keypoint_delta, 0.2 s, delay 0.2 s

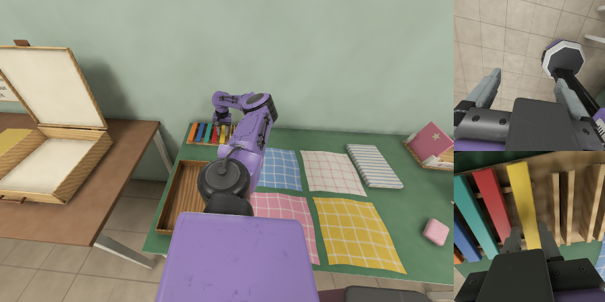R -24 642 721, 0 100 0, 100 0 -8, 34. L -252 336 -533, 0 100 0, 7 0 100, 94. Base. Head -86 48. Camera 687, 0 74 67, 100 0 0

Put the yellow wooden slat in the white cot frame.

R501508500500500501500500501 L500500500 B500500500
